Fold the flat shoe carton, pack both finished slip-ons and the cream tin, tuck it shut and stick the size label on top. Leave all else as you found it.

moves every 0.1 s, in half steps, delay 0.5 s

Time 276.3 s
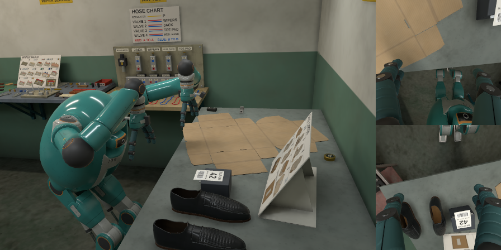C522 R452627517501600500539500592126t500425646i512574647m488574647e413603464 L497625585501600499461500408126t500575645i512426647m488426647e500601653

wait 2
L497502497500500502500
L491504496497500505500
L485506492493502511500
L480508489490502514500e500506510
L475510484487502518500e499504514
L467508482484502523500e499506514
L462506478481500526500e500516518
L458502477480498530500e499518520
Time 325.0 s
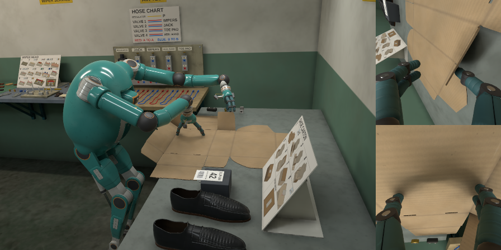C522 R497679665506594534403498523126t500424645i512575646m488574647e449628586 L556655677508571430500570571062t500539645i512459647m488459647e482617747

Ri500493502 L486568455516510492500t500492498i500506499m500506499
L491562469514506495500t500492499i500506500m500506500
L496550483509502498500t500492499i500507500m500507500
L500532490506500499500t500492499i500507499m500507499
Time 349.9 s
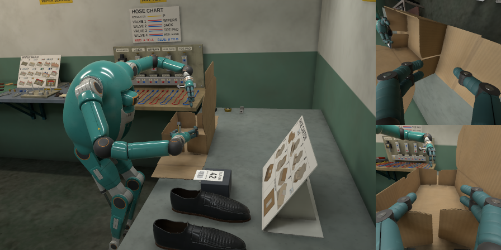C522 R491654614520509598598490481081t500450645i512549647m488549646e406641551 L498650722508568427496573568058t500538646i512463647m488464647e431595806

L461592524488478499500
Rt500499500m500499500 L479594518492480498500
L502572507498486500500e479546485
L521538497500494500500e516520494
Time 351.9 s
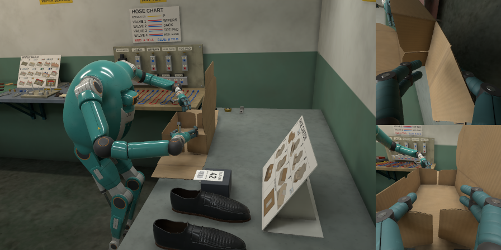C522 R491654614520509598598490481081t500450645i512549647m488548646e406641551 L493667731527549417485587547062t500541646i512461647m488461647e409621808

L513440429498524500500t500497500
L513448423500522500500
Rm500498500 L512454418500522500500t500496500
Rm500498500 L509466414498522500500
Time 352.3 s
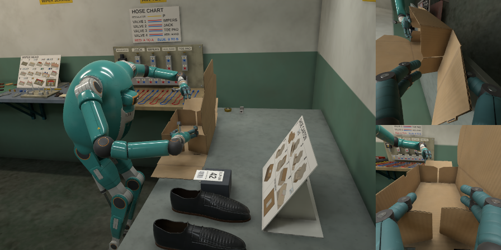C522 R491654614520509598598490481083t500450645i512549647m488550646e405640551 L494648726514548413492588547067t500544646i512460647m488460647e418612808

L506480409498520500500t500499500
L500496407500516500500t500496500i500504500m500504500e572524448
L498510409502512499500t500494499i500506499m500506499e564522448
L495522429507508498500t500493499i500506499m500506499e547518460
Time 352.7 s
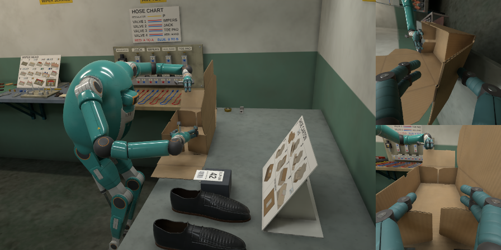C522 R491654614520509598598490481082t500450645i512549647m488550647e406640551 L496634711498548412501588548067t500544646i512459647m488459647e434609804

Rm500499499 L495528452509502498500t500492499i500507499m500507499e529510472
L497532477511500497500t500491500i500507500m500507500e515500487
L500530498515500496500t500491499i500507500m500507500e507490496
L504530509524500495500t500492499i500508499m500508499
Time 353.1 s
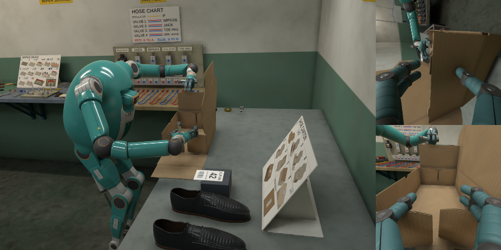C522 R491654614520509598598490481081t500450646i512549647m488549647e406641551 L496629691485548413508588547065t500542646i512460647m488460647e452614793

L503526513534500494500t500493499i500509499m500509499
Rm500501500 L503520513545500492500t500494500i500509499m500509499
L503516513552500490500t500496500i500507499m500507499
Rm500501501 L505514514546500491500t500501501i500502500m500502500
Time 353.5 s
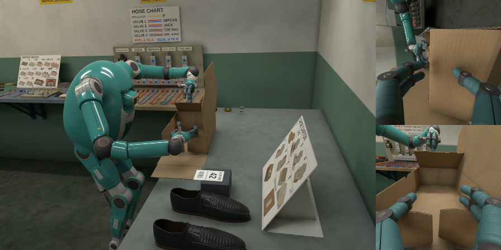C522 R491654614520509598598490481081t500450646i512549647m488548646e406641551 L495635680483556419512583554044t500530644i512469646m488469646e460615787

L505514514532500493500t500506502i500496501m500495501
L503518515517500496500t500519503i500483502m500483502
L502522517t500508502i500492502m500492502
L503526511498500501500t500512501i500485502m500486502
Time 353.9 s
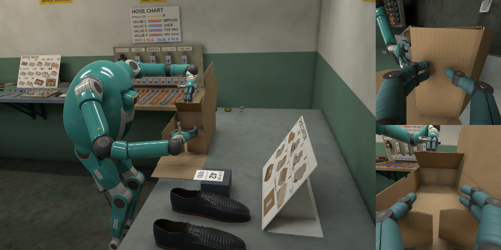C522 R491654614520509598598490481081t500450646i512549647m488548646e406641551 L496640683486574434515567572026t500521643i512477645m488477645e464609784

Rt500499499 L501530502489500503500t500503500i500492501m500492501
L498534491483500504500t500512500i500484500m500484500
L498530483481500504500t500512500i500481499m500481499
L497518485487500503500i500483499m500482499
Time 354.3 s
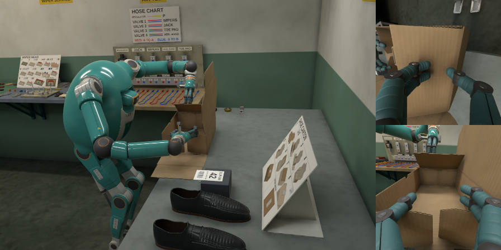C522 R491654614520509598598490481082t500450646i512549647m488549647e406641551 L497643687491589455518546587034t500526645i512475645m488475645e469604780

Rt500498500 L500508492i500496500m500487499
Li500504500m500494499
Lt500496500i500504501m500504501
R498510500 L502504499502500499500t500490499i500510500m500513501
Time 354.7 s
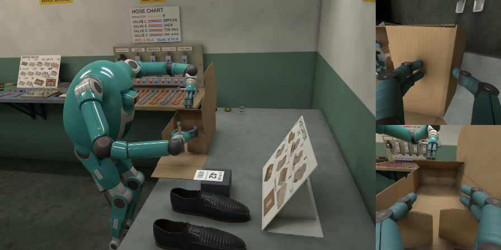C522 R491654614520509598598490481081t500450645i512549647m488549647e406641551 L497650688489584447517554583063t500539646i512458647m488460647e465609783

R498500500t500498501 L504516493513500497500t500487499m500514501
R496492499 L505530487526502496500t500494499i500506500m500507500
R496492499 L504542484534502494500t500498500i500500501m500502500
R498496500t500501500m500500499 L500546490541500492500t500497500i500503500m500505500
